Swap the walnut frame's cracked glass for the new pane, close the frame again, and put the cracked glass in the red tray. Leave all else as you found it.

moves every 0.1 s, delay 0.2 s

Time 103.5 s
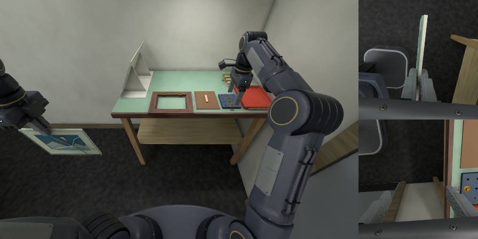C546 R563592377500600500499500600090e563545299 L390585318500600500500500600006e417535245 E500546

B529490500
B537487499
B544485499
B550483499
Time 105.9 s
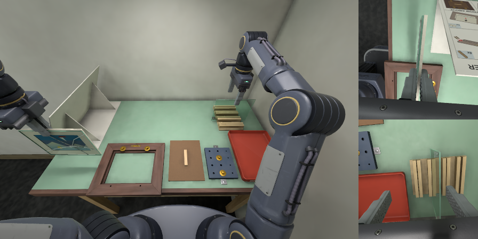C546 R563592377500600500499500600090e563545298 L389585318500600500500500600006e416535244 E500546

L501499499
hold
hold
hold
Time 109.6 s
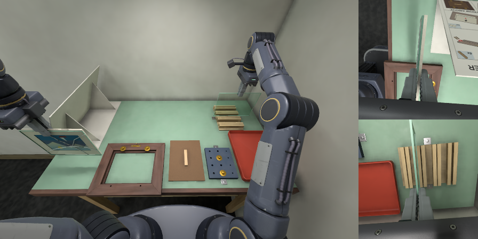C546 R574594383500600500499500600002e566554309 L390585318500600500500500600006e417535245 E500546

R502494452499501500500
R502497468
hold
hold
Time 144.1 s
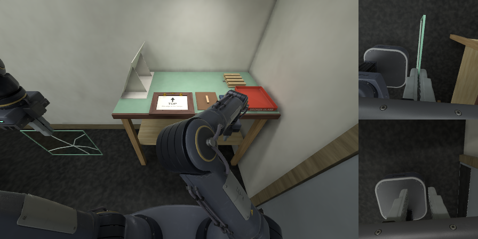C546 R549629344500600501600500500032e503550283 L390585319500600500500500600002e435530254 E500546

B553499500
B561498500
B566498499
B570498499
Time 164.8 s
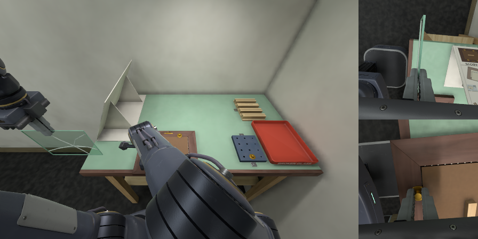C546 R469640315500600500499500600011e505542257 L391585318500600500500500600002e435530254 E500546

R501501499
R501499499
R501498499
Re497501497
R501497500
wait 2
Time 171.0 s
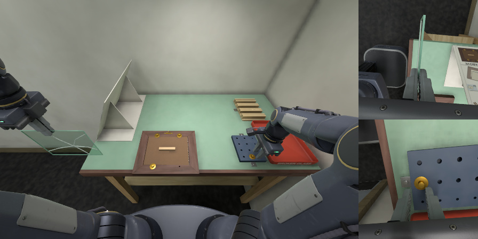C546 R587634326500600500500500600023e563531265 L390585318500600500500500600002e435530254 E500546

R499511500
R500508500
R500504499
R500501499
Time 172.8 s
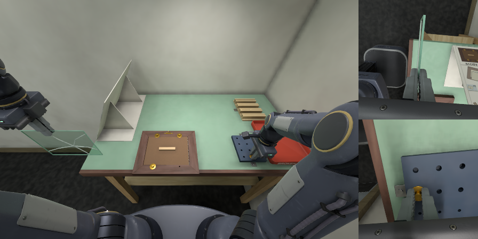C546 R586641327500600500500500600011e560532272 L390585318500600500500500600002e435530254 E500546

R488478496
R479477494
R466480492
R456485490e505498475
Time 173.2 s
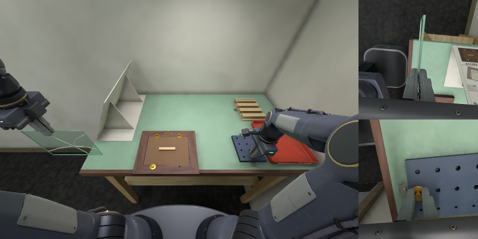C546 R583634326500600501500499600011e561531267 L390585318500600500500500600002e435530254 E500546

R447491489e497498481
R445496489
R445499490
R444499490
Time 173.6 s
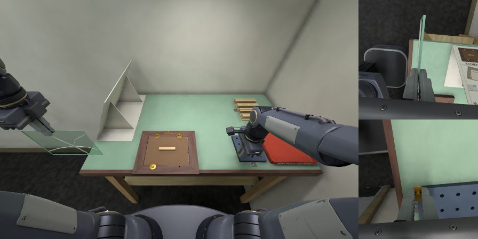C546 R564629323501600501500499600011e562530256 L390585318500600500500500600002e435530254 E500546

R444499490e473498496
R444498491e469499496
R444499491e468500497
R443499490e468501497
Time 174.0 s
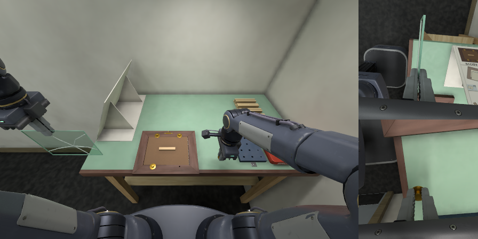C546 R541629319501600500500500600011e554529253 L390585318500600500500500600002e435530254 E500546

R444499490e468502496
R444498491e468504496
R443498491e467506496
R447499491e469507496
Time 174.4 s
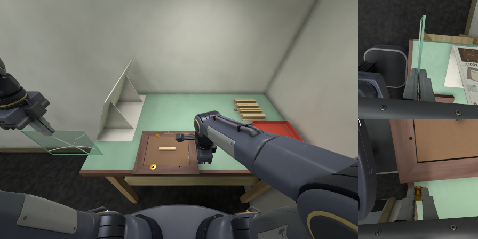C546 R518629315501600500500500600011e540529251 L390585318500600500500500600002e435530254 E500546

R467499494e481504498
R487499497
hold
hold
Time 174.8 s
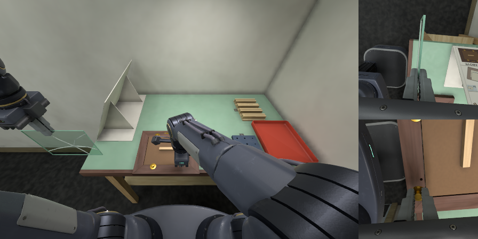C546 R501628313501600501500499600011e529532250 L390585318500600500500500600002e435530254 E500546

hold
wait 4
R500507502
R498515504
R498519504499500500500
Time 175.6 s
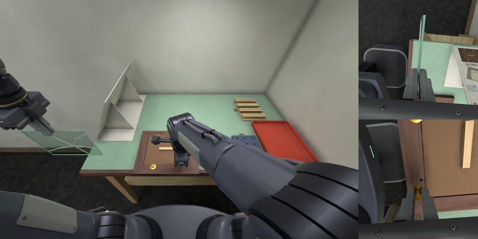C546 R501628313500600500500500600011e529531250 L390585318500600500500500600002e435530254 E500546

R498515502
R499512501
R500509500
R501507500
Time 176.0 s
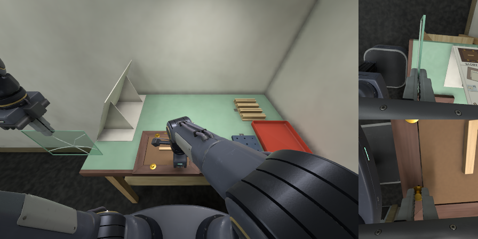C546 R500635314500600499500501600011e524533254 L390585318500600500500500600002e435530254 E500546

R501505499
R501503499
hold
hold
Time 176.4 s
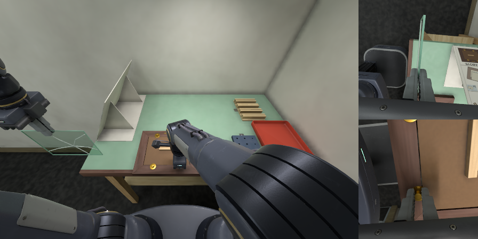C546 R499638314500600499500501600011e522533256 L390585318500600500500500600002e435530254 E500546

hold
hold
R501502499
R501504499
R501505499
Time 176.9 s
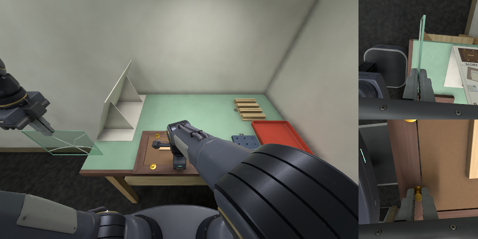C546 R499638314500600499500501600011e522533256 L390585318500600500500500600002e435530254 E500546

R501505500e496502500
Re496502500
R502504500
hold
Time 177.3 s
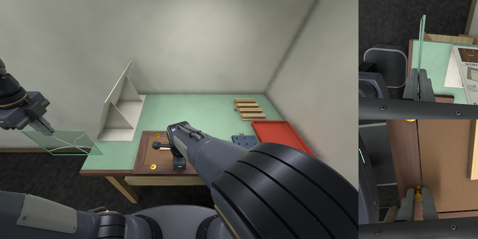C546 R499640315500600499500501600011e521534256 L390585318500600500500500600002e435530254 E500546

R502503500
R502501500
R502499500
R502498500
R502497500
R501497499
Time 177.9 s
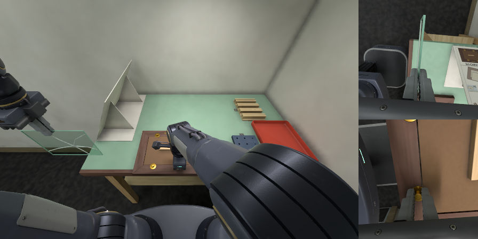C546 R499640315500600499500501600011e521534256 L390585318500600500500500600002e435530254 E500546

hold
hold
hold
hold
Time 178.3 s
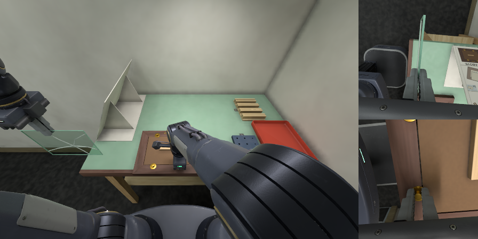C546 R500639314500600499500501600011e521534256 L390585318500600500500500600002e435530254 E500546

R501499499
hold
R501499499
hold
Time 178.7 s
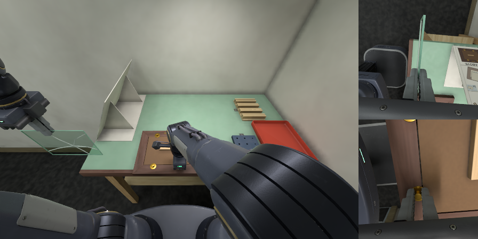C546 R500639314500600499500501600011e521534256 L390585318500600500500500600002e435530254 E500546

R501499499500500500515
hold
hold
hold
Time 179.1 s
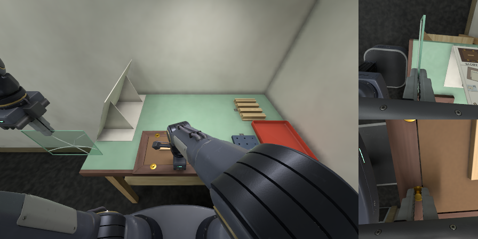C546 R500640314500600499500501600011e521534256 L390585318500600500500500600002e435530254 E500546

hold
hold
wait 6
R498491495
R494483490
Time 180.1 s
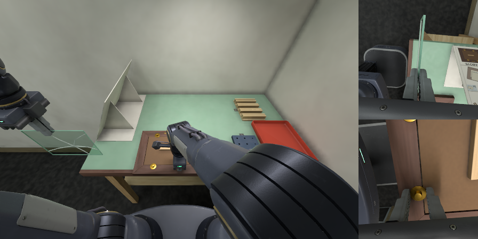C546 R500639315500600499500501600026e521534256 L390585318500600500500500600002e435530254 E500546

R486484482501499501500
R479492475
R475499470
R474504469e491504479
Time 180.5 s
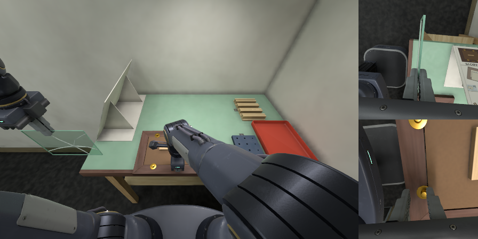C546 R497635311500600500500500600026e524533252 L390585318500600500500500600002e435530254 E500546

R480510475
R487515484
R494518493
R498517501
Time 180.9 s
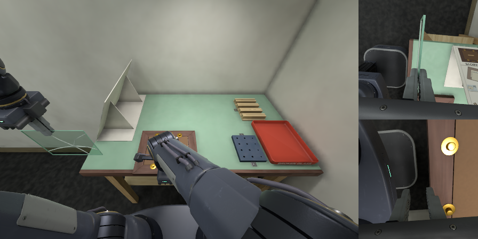C546 R487636300500600500499500600026e521534244 L390585318500600500500500600002e435530254 E500546

R501511508
R501505514
R501501520
R501500527e489505516
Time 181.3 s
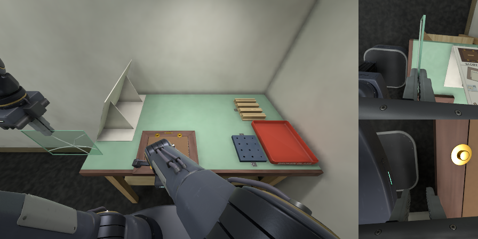C546 R485643300500600500499500600026e516536247 L390585318500600500500500600002e435530254 E500546

R501500533e487506520
R501500536501500500500
R501500537
R502500537
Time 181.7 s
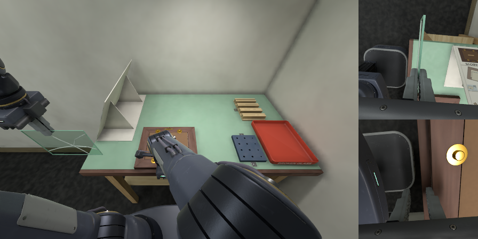C546 R485643309500600500499500600025e512537254 L390585318500600500500500600002e435530254 E500546

R501500537
R501500536
R501500537e491511525
R501500537e491512525
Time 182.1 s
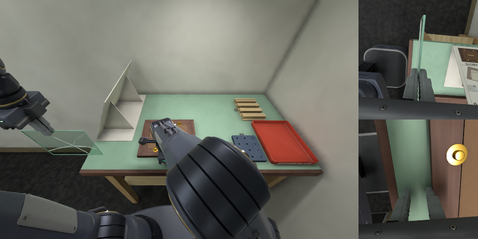C546 R485643324500600500499500600025e509540264 L391585318500600500500500600002e435530254 E500546

R501500536e492512525
R501500536e494513527
R501499536e496513526
R501500536e497515527
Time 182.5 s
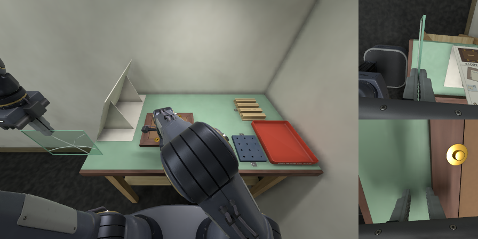C546 R485643339500600500499500600025e506545275 L391585318500600500500500600002e435530254 E500546

R501500536e497516527
R501499535e498516527
R501499536e498518527
R501499537
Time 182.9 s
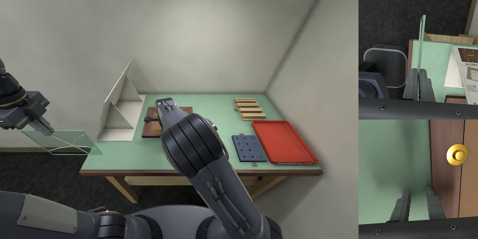C546 R485643353500600500499500600025e505550285 L391585318500600500500500600002e435530254 E500546

R501499535
R501499533
R501499528
R501499524
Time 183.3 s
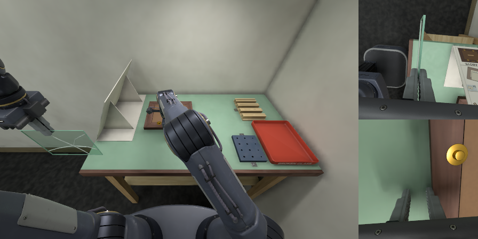C546 R485643368500600500499500600026e505558297 L391585318500600500500500600002e436530254 E500546

R501499520
R501499517
R501499517
R500499516
